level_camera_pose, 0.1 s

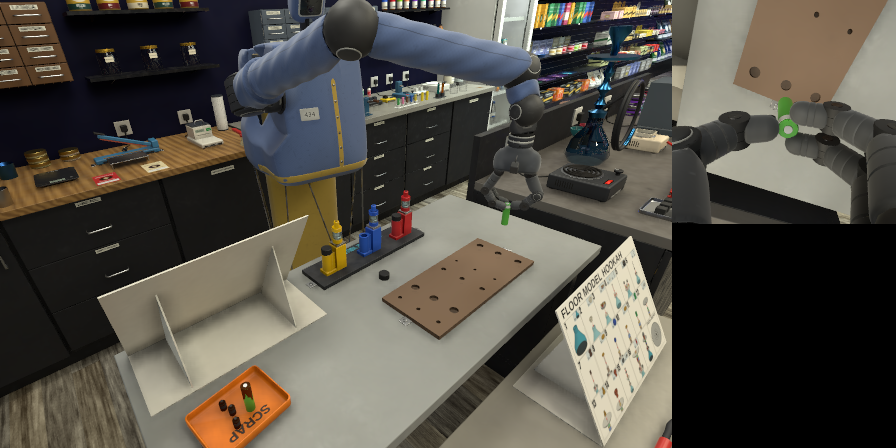R 452 477 922, 0 100 -1, -85 0 53, 6, tips 0 -16 158, 15 14 159, -15 12 160. Base. Camera 640, -3 48 88, 100 5 0
R613619481500600499415500553006t500500500i500500500m500500500 B500500500

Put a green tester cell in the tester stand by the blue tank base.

R611609481499600500415500553000t500503498i500497499m500497498
